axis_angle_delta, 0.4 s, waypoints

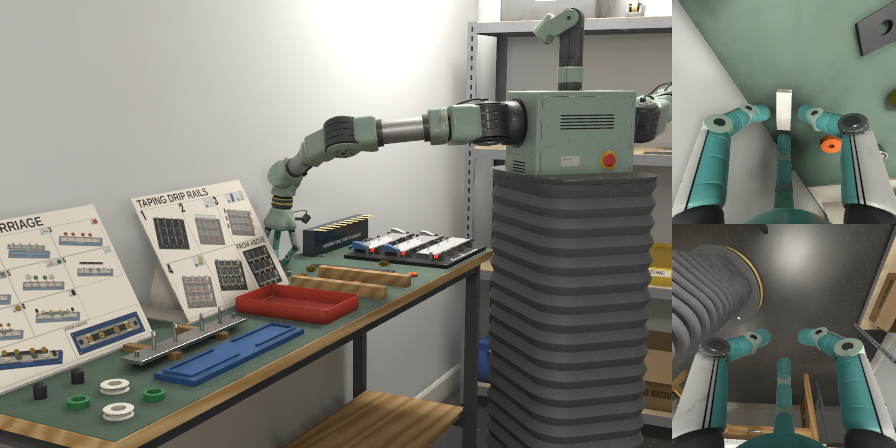R 406 -270 119, -6 0 -100, 27 -96 -2, 37, tips 0 -27 146, 23 14 147, -23 13 146. L 396 694 9, 7 10 -99, -60 -79 -12, 38, tips 0 27 146, 23 -14 146, -23 -13 146. Base. Camera -2028 1164 505, 95 -25 -16, -26 -97 0

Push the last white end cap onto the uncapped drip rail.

right position: 0.0 0.0 0.0; gripper: 3.7; thumb: 0.0 0.1 0.0; index: 0.0 0.0 0.0; middle: 0.0 0.0 0.0
left position: 0.0 0.0 0.0; rotation: 0.78 -0.60 -0.15 0.3; gripper: 2.9; thumb: 0.0 -0.4 0.0; index: -0.3 0.3 0.0; middle: 0.3 0.2 0.0
base: 0.0 0.0 -0.1
